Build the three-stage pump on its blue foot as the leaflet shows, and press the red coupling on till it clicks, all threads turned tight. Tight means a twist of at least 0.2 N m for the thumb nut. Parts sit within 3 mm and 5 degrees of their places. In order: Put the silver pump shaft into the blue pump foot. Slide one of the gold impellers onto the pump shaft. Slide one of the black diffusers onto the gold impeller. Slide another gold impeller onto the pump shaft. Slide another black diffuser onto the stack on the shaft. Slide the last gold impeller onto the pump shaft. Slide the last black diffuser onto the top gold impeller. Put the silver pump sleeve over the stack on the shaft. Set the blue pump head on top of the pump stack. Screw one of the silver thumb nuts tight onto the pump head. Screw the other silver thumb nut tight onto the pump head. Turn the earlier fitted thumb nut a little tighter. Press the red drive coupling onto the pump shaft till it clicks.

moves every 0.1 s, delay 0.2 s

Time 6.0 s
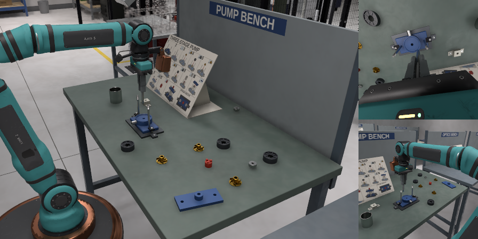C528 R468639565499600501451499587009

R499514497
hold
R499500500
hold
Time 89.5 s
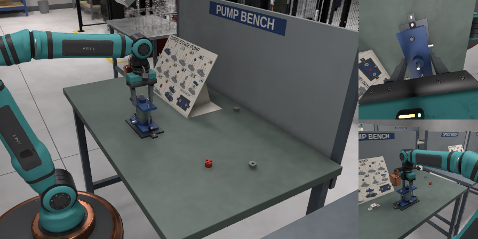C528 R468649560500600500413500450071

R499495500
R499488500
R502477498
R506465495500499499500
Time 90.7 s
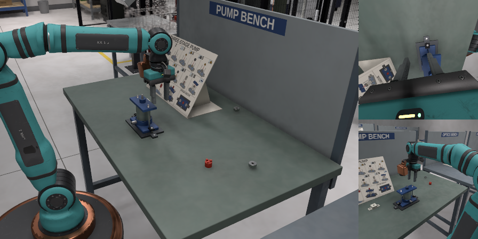C528 R489641546499600501419500441046

R551513462499492499500
R551512462499493499500
R550512463499493499500
R550512463499492500500
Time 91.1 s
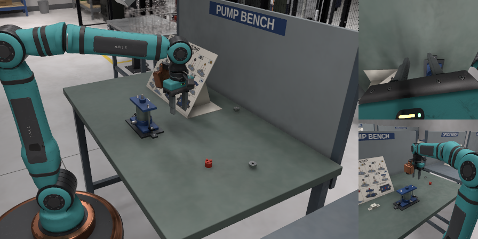C528 R507645533500600501425500434046

R550512463499492500500
R551512463500492499500
R550511463500493499500
R550512463499493499500
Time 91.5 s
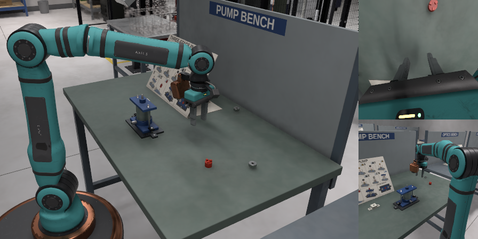C528 R525650520499600500432500427046

R550512463499492500500
R550512464499492499500
R550511464500492499500
R549511464499493499500
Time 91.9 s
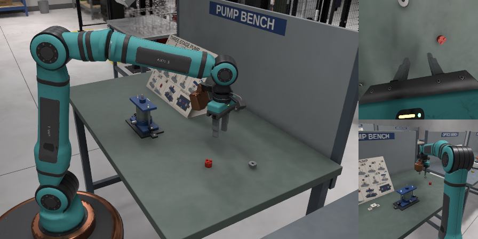C528 R543654507499600500439500421046

R547513465499493500500
R544515468499493500500
R534517475500495499500
R520517485500497499500
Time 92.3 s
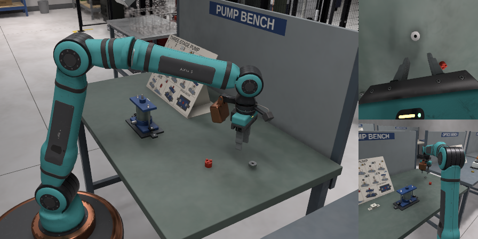C528 R561659494499600500446500416046

R507514494
hold
hold
hold
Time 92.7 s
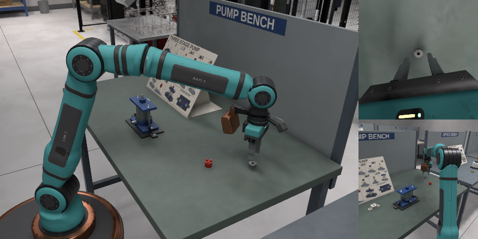C528 R568665489500600500449500414046

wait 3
R499498501
hold
hold
R498503500
R498508500
R499515500
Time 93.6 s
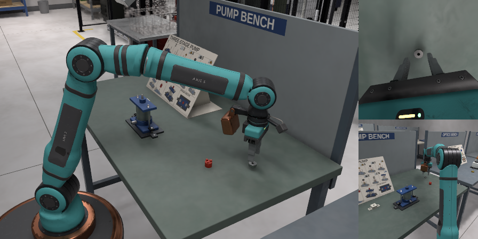C528 R568665489500600500449500414046

R499518500
R499518500
R498514500
R499508500
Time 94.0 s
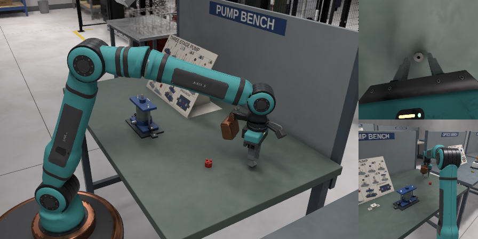C528 R568671489500600500449500414046

hold
hold
R499498500500500500460
R499498500500500500460
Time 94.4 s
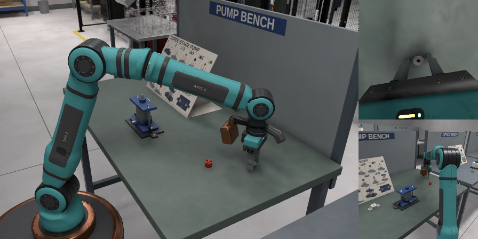C528 R568674489500600500449500414046

R499498500500500500460
R498499500500500500490
R498499500500500500490
R498499500500500500490
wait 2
